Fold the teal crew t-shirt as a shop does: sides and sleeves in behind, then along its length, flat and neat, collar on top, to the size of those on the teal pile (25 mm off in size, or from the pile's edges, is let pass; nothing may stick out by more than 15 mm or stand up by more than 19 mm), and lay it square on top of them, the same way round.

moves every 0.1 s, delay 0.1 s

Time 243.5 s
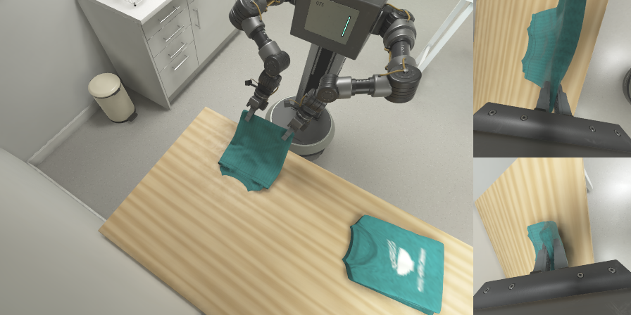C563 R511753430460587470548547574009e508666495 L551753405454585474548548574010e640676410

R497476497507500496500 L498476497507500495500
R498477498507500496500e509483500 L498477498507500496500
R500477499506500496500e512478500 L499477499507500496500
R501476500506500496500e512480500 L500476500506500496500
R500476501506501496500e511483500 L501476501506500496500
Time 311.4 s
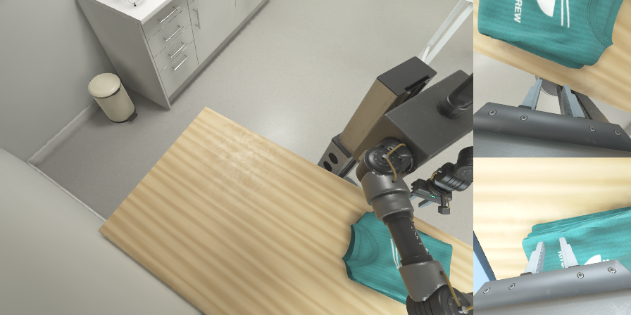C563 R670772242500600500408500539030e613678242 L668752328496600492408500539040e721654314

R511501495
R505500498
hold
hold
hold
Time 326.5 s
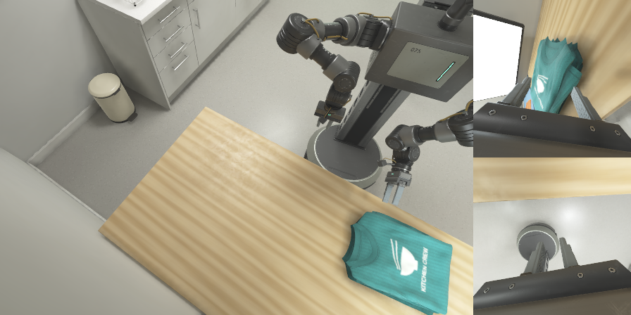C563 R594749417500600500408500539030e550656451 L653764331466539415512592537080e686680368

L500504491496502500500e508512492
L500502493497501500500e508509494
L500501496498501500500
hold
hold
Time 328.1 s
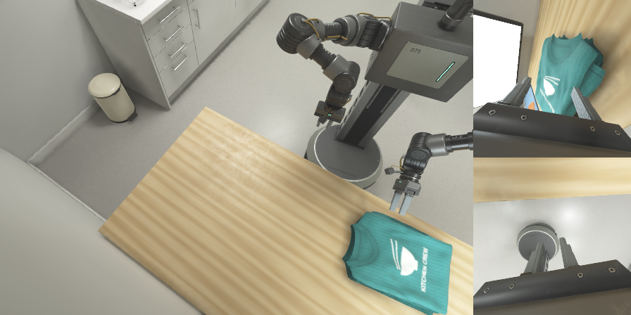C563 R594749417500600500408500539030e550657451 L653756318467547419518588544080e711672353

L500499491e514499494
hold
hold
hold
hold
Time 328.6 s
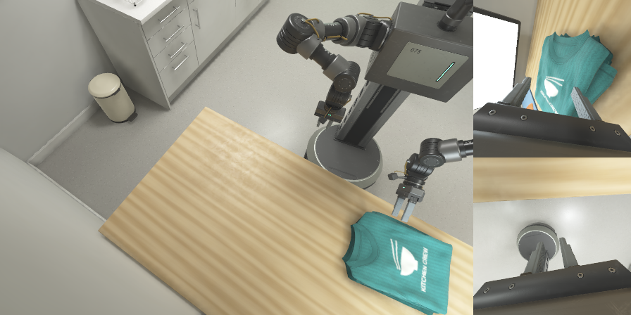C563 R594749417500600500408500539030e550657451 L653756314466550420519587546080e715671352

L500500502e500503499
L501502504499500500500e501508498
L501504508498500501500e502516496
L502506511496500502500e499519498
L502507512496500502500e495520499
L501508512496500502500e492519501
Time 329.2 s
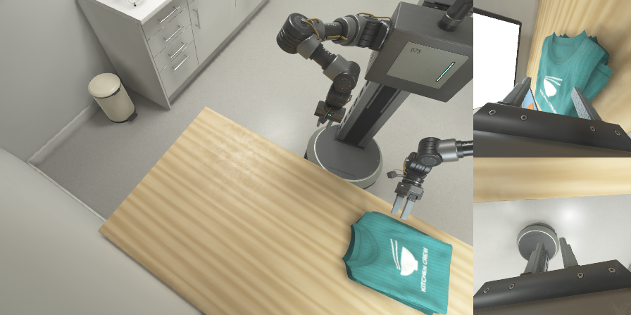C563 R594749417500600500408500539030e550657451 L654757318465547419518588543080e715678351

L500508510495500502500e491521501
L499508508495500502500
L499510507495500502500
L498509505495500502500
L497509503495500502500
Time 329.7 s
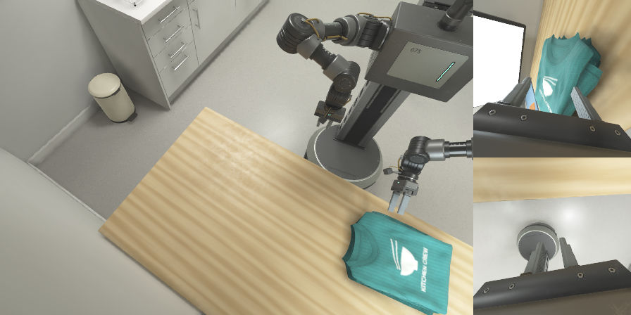C563 R594749417500600500408500539030e550657451 L654761322464539415515592536080e711687352

L497509502495500502500e497522502
L497509501496500502500e500519503
L497508499496500501500e501516501
L498506498497500501500e501509501
L498505498e502506500
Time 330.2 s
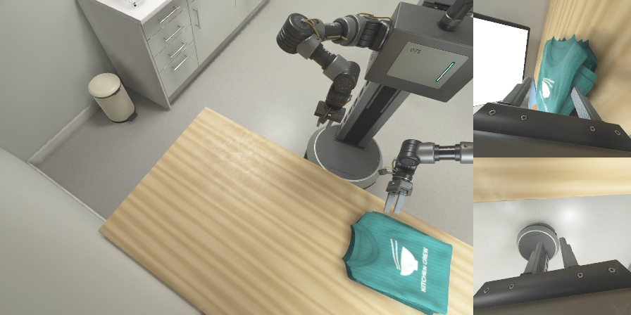C563 R594749417500600500408500539030e550657451 L652765322463533413513595530080e710695353

L499503497e502500500
L499502496e501497500
L498500495e497492501
L497501494500500500500e494490503
L496501492e492488504
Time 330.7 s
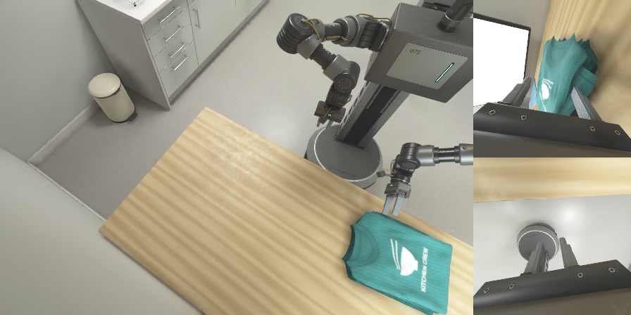C563 R594749417500600500408500539030e550657451 L651767320463531413512595529080e710694353

L496501492e491489505
L497502492500500500500
L497501492
L498500493
L498500495e500497500
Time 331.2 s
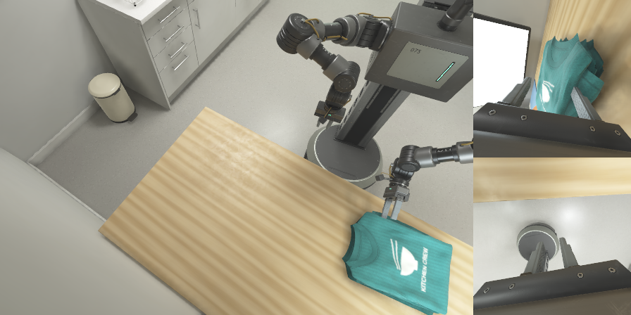C563 R594749417500600500408500539030e550657451 L649768316463531412512595528080e706690355

hold
hold
hold
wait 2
L501500501
L502500503
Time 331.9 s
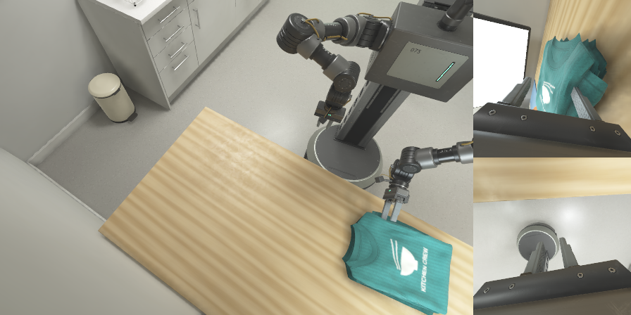C563 R594749417500600500408500539030e550657451 L649768316463531412512595528080e706690354

L503500506
L503500506
L502501506
L501502503
L500502501
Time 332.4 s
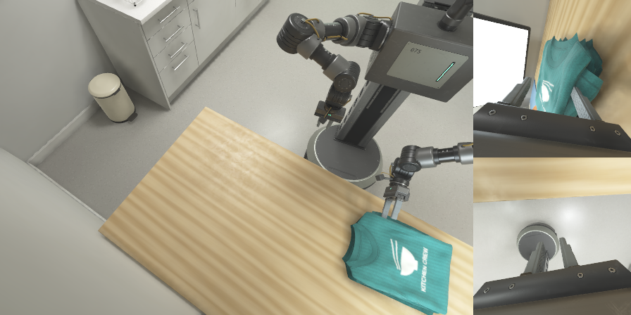C563 R594749417500600500408500539030e550657451 L650768318463531412512595529080e708692354

L500502499
L499502499
L499502498
hold
L500500498
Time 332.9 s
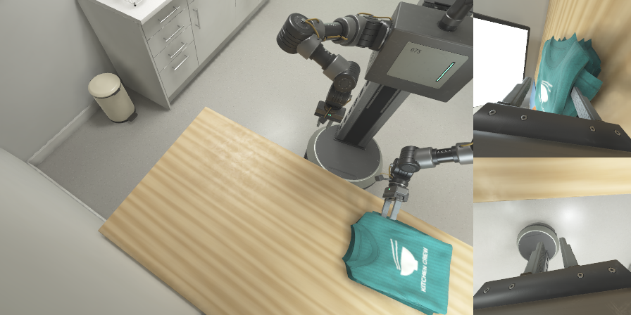C563 R594749417500600500408500539030e550657451 L650769317463531412512595528080e707692354

L500501498
L499501497
hold
L501500500
hold
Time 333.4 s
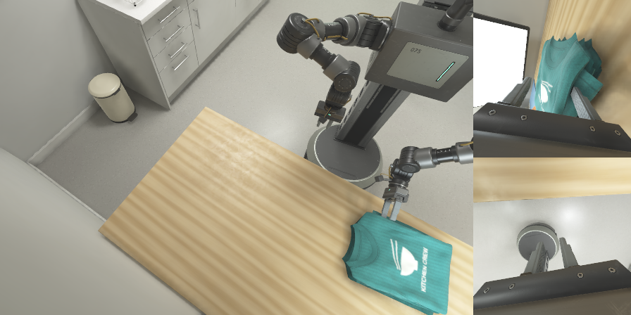C563 R594749417500600500408500539030e550657451 L649769317463531412512595528080e706691354

hold
L500500500
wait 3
L500500499
L500500498
L499500496
L498500495
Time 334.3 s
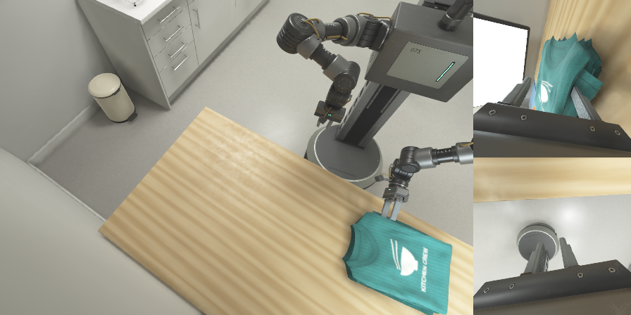C563 R594749417500600500408500539030e550657451 L650769317463531412512595528080e706691354

L498500494
L498501494e502499499
L498501495e503500498
L498500495e504500497
L498500495e502499499
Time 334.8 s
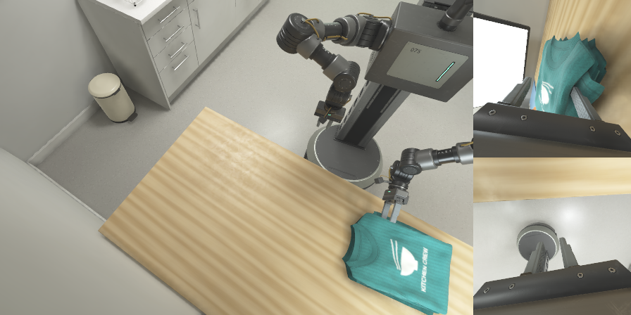C563 R594749417500600500408500539030e550656451 L648769314463531412512595528080e707690354

L498500494e502499498
L498501495e503501499
Le504502499
hold
hold
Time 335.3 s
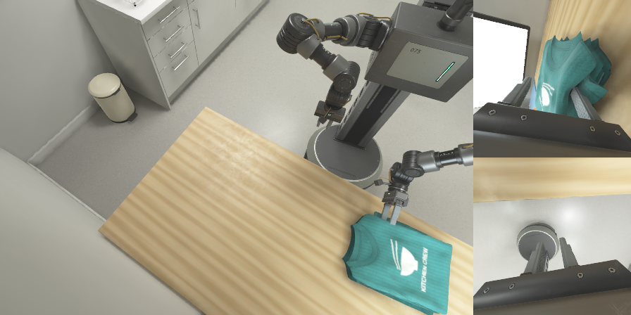C563 R594749417500600500408500539030e550657451 L648769313463531412512595528080e709691353

hold
R500500495
R501500490500500499500
R502501483499500498500
R503502478499500497497
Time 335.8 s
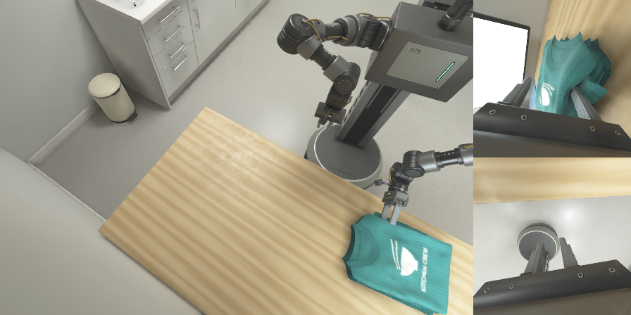C563 R595749413501600499408501539030e550657449 L648769313463531412512595528080e708691353

R503502472498500496500
R504502466498500496500
R505502460498500495500
R506503455497500494497
R507504452497500494500e510506480
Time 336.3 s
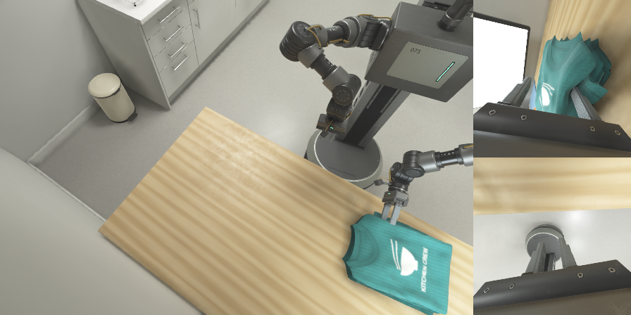C563 R597750397509600497408509539024e553660442 L648769313463531412512595528080e708691353

R509505450496500493500e513507477
R510505450496500493500
R510505452497500493495
R511506454497500493500
R512506455496500493500
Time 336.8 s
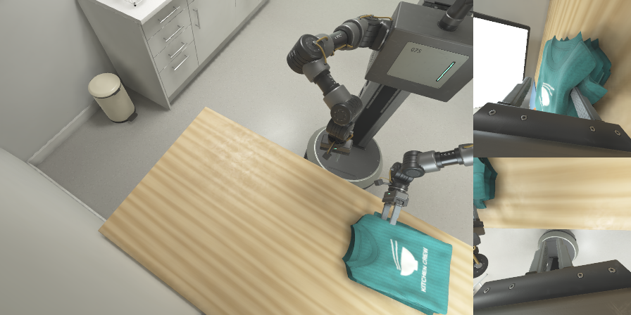C563 R600753376519598493410520538019e558664433 L648769313463531412512595528080e708690353

R512507457496500493500
R513507459496500493496
R513508461497501493500
R515509462497501493500
R515509464496500493500
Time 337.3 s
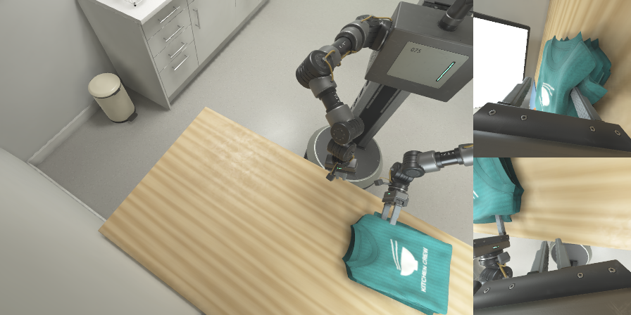C563 R606756355531594488413533537015e566671422 L648769313463531412512595528080e708690353

R516509466496500493496
R516509468496500493500
R517510469497500493500
R518511471497500493500
R519511473497500493500
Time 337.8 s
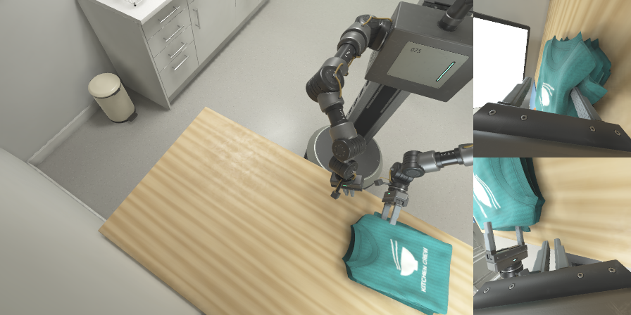C563 R615761338543589482418546535011e578681411 L648769313463531412512595528080e708690353

R519511475496500493500
R519512477496500493497
R520512478497501493500
R521513480497501493500
R521512482497500493500
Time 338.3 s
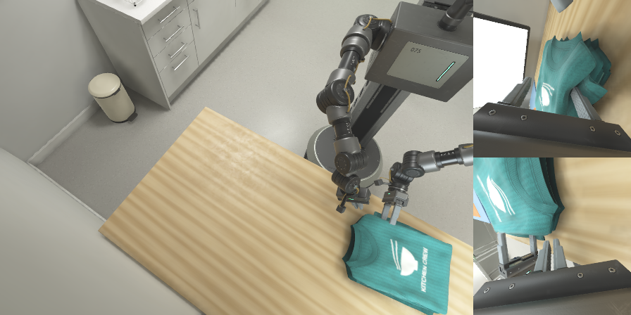C563 R624766328552583478424556532005e587688406 L648769313463531412512595528080e708690353

R519512485497500494497
R518511487497500495500
R516510490498500495500
R513508492498500496500
R510507494498500497500
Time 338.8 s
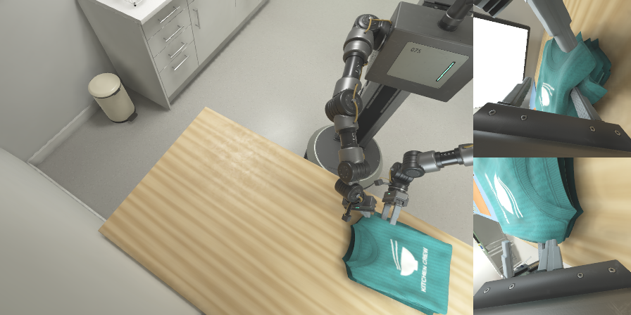C563 R633772321560576475430565529000e598698402 L648769313463531412512595528080e708690353

R508505496499501498500
R506503497499500498500
R503502498
hold
hold
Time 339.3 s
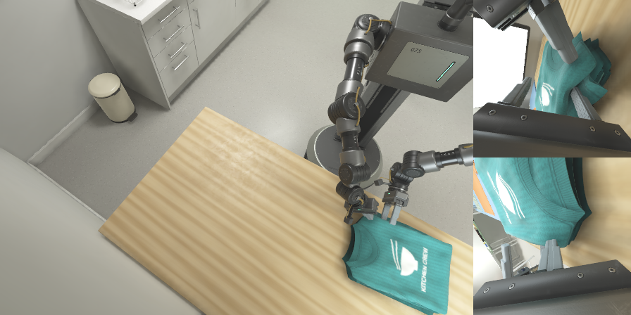C563 R635773320562574474432567528000e600700402 L648769313463531412512595528079e708690353

hold
R500501500
R500503500
R500505500
R500506500
R500506500
R500506500
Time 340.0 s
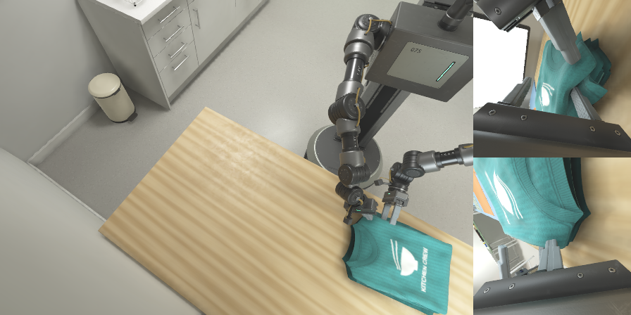C563 R635775320562574474431567528000e601702402 L648769313463531412512595528080e708690353

R500505499
R500505499
R500506500
R500506500
R500506500
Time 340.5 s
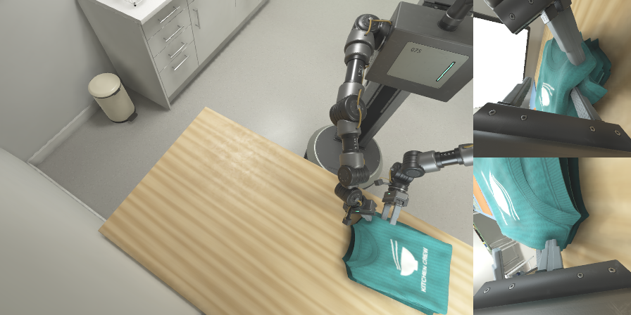C563 R635778320562574474432567528000e603704402 L648769313463531412512595528080e708690353

R500505500
R500506500
R500506500
R500505500
hold
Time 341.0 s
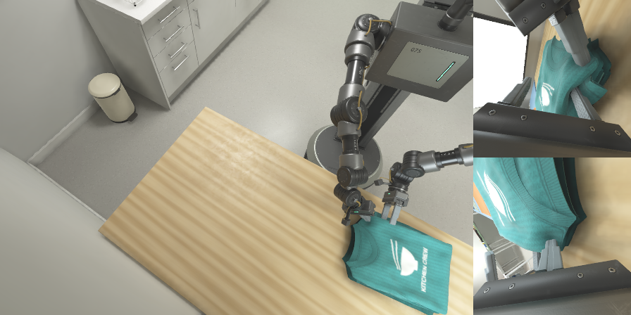C563 R635780320562574474432567528000e604706401 L648769313463531412512595528080e708690354

R500501499
hold
R500501500
hold
hold
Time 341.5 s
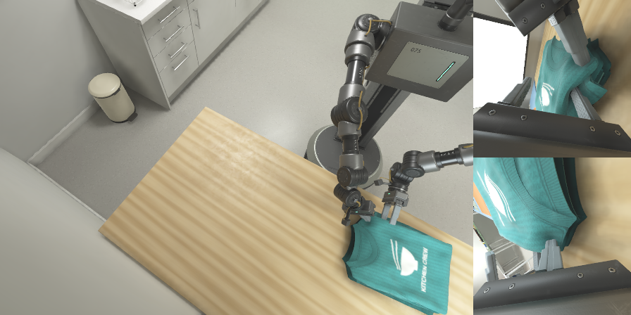C563 R635780320562574474432567528000e604705402 L648769313463531412512595528080e708690354

hold
R500502500
R500503500
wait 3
L499500497
L498500496
L498500494
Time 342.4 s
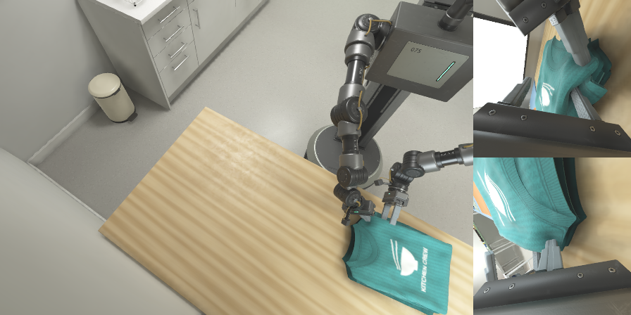C563 R635780320562574474432567528000e604705402 L648769312463531412512595528080e708690354

L497501494
L497501493e501500499
L497500493e504501497
L498501493e506503498
L498501494e502501500
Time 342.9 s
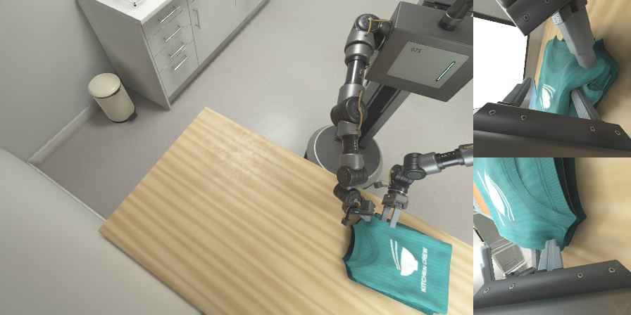C563 R635780320562574474432567528000e604705401 L646769309463531412512595528080e709690353

L498501495e502501499
L498500495e503501499
L498501496e503502498
L499501497e503502499
hold
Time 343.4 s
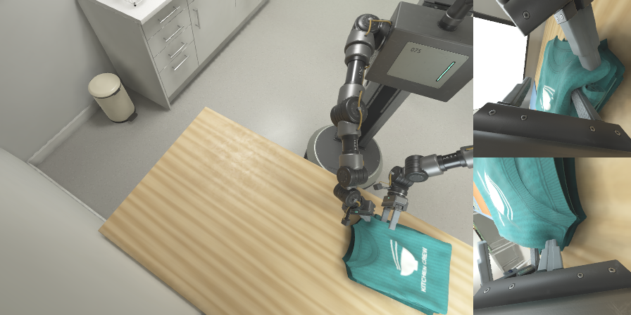C563 R635780320562574474432567528000e604705401 L646769308463531412512595528080e710691353

hold
hold
L500499499
L500497499
L500494499
L499493500
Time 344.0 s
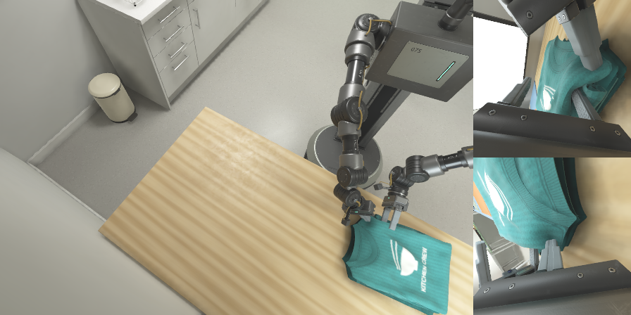C563 R635780320562574474432567528000e604705401 L646768308463531412512595528080e711690352

L500492500
L500493500
L500494499
L500495499
L500497499
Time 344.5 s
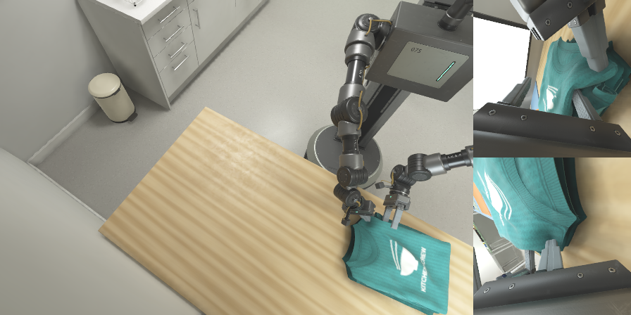C563 R635780320562574474432567528000e604705401 L646765308463531412512595528080e712688352

hold
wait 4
L499501499
hold
hold
L500501500
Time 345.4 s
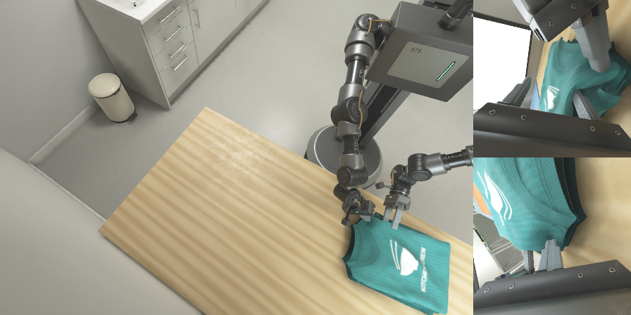C563 R635780320562574474432567528000e604705401 L646764308463531412512595528080e712688352

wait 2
L500500501
L501500503
L502499505
L503499506
L503499507
L503500508
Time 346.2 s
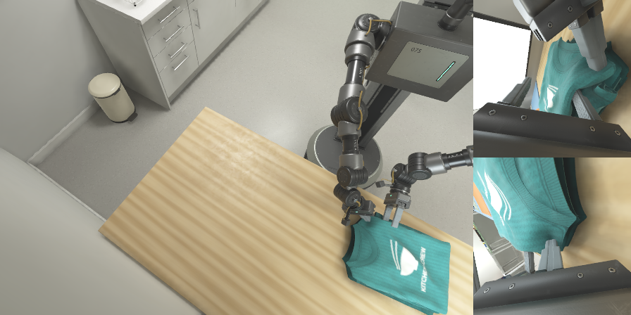C563 R635780320562574474432567528000e604705401 L646764309463531412512595528080e713689351

L503499508
L503499507
L503500505
L502500504
hold
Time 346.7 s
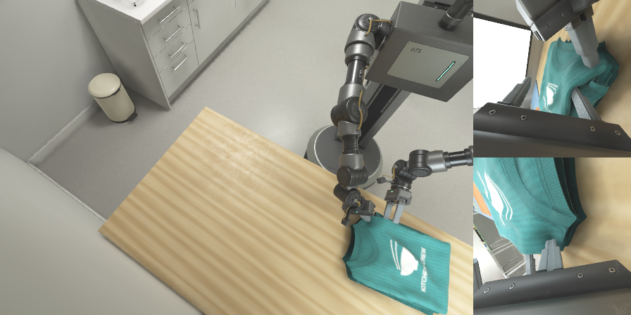C563 R635780320562574474432567528000e604705401 L648764313463531412512595528080e715690350

hold
hold
L500501501
L501501504
L502501506
L503501507
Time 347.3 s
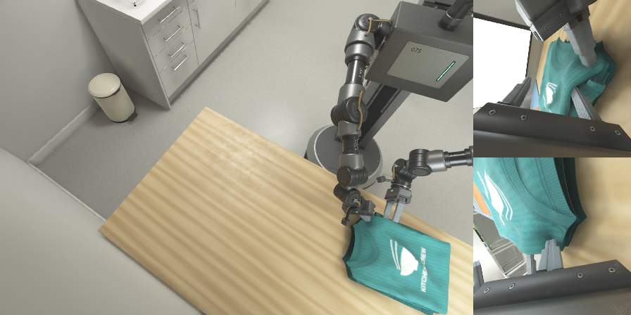C563 R635780320562574474432567528000e604705401 L648764314463531412512595528080e716691350

L503502507
L503502508
R499500501501501501500 L503501506
R497496501 L503501505
R494491502501500502500 L502501505
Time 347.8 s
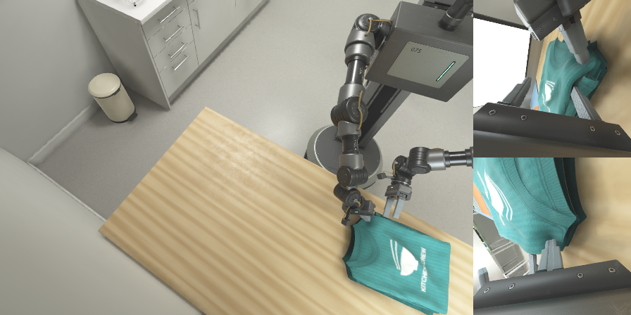C563 R635780320562574474432567529000e604705402 L650764318463531412512595528080e718694350

R490486502501500503500 L501501506
R487482503501500503500 L501501509
R484482503502500503500 L502501510
R479483503502500503500 L502503511
R476485503502500503500 L501503510
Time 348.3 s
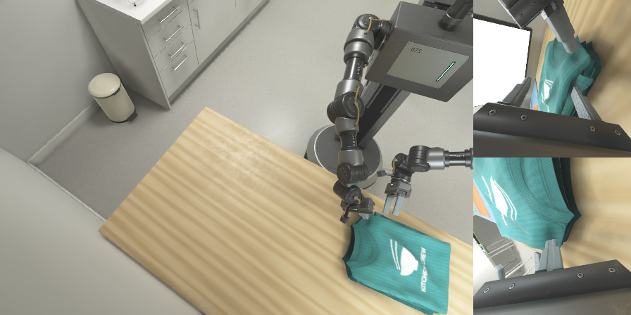C563 R630773321558578475429563530000e598697402 L651765322463531412512595528080e721700349

R473486503501500503500 L499504510
R471487503501500503500 L498504509
R468488503501500503500 L497505508
R469489503502500503500 L497505507
R475492502 L497504505
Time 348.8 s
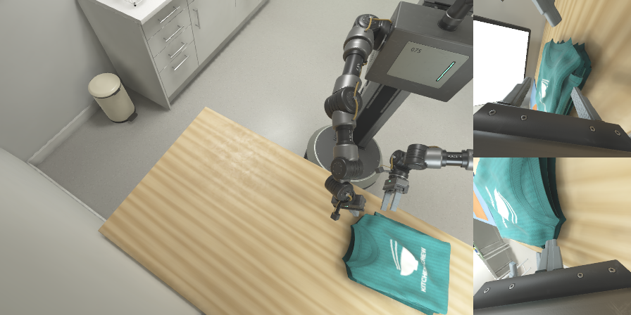C563 R616766323554581477426559532000e595692403 L650767326463531412512595528080e721705350

R483495501 L498502503
R491498501 L499501501
hold
hold
hold
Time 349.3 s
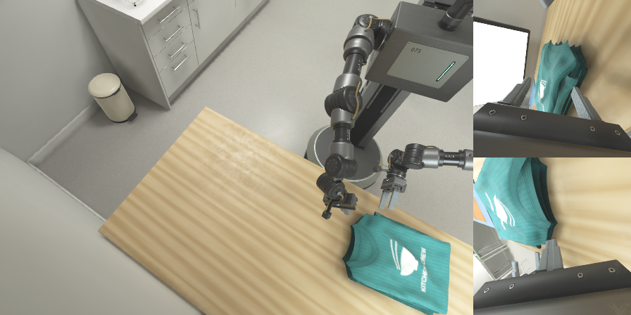C563 R609764323553582478425558532000e595692403 L650768327463531412512595528080e721706351

R500500500
hold
hold
L500499501
hold
hold
L500500500
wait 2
L499499498
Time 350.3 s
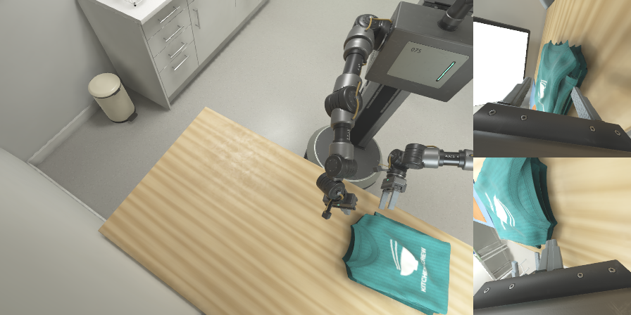C563 R609764323553582478425558532000e595692403 L649768327463531412512595528080e721706351

L498499495
L496499492
L495499491
L495499490
L495500491
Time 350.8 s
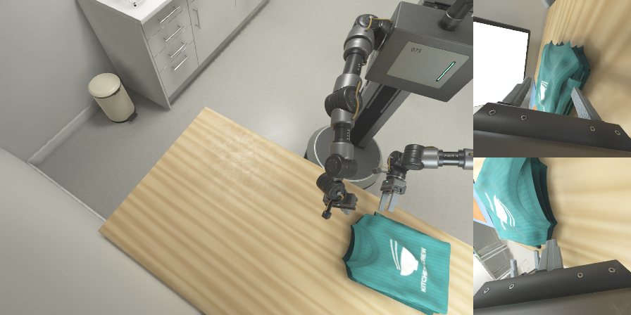C563 R609765323553582478425558532000e595692403 L648767324463531412512595528080e717702351

L496501492
L497501493
L498502495
L498502496
L499503496
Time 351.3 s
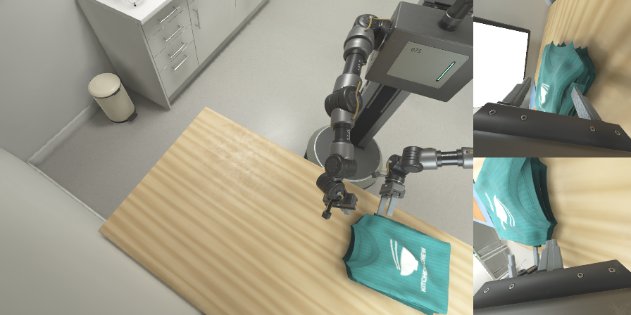C563 R609764323553582478425558532000e595692403 L646768320463531412512595528080e714698352

L498503496
L498502495
L498502495
L498501495
hold
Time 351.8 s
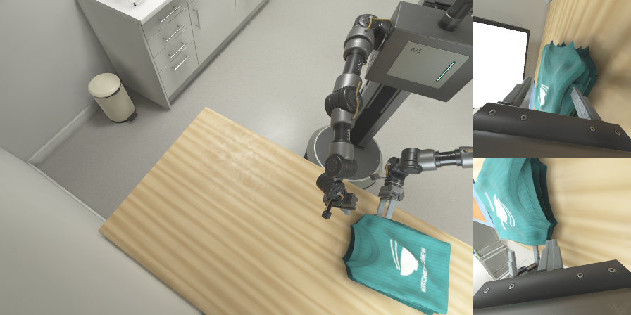C563 R609764323553582478425558532000e595692403 L645769318463531412512595528079e712697352

L499501496
L498501495
R500500500 L498501494
L498501494
L498501494
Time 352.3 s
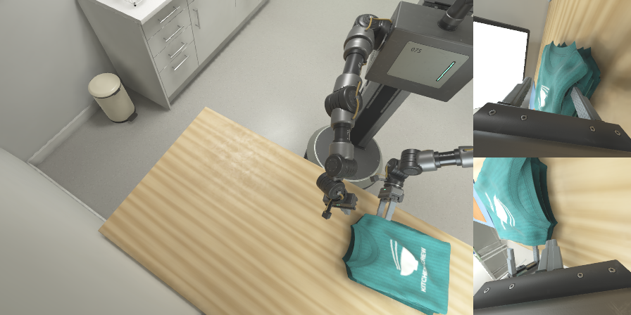C563 R609764323553582478425558532000e595692403 L644769316463531412512595528079e711695353

L498501494
L498501494
L498501494
L498501495
L498501496
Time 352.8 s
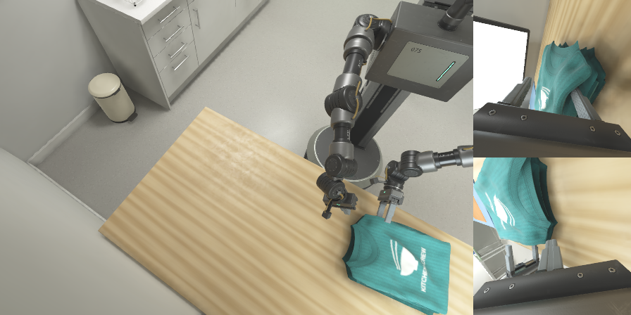C563 R609764323553582478425558532000e595692403 L644769314463531412512595528079e709694353

hold
hold
hold
L500498499
L500496499
L500494500
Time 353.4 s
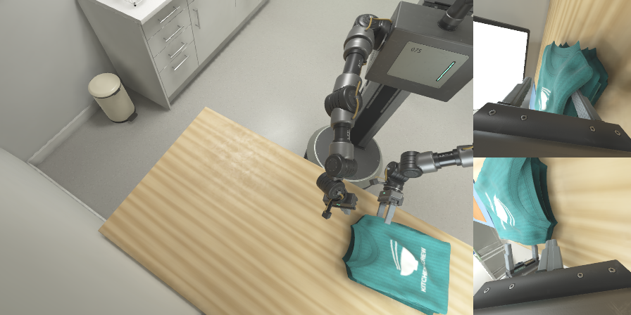C563 R609764323553582478425558532000e595692403 L643768313463531412512595528080e709693353

L500493501
L501492502
L502493503
L502495505
L503497507
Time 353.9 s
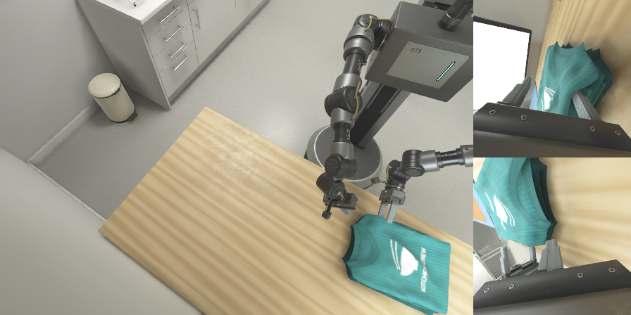C563 R609764323553582478425558532000e595692403 L643765314463531412512595528080e711692352

L503498508
L504499508
L503500508
L503500507
L502501507
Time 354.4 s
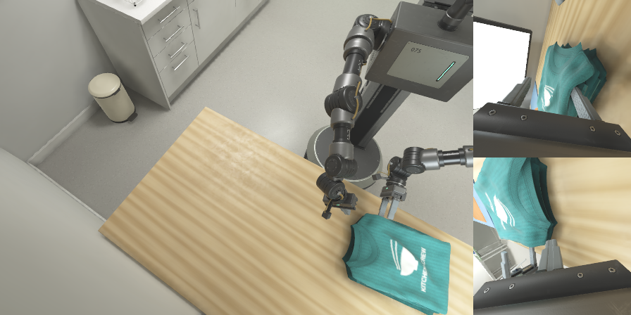C563 R609764323553582478425558532000e595692403 L645765317463531412512595528080e713694352

L502501506
hold
hold
hold
L502499503
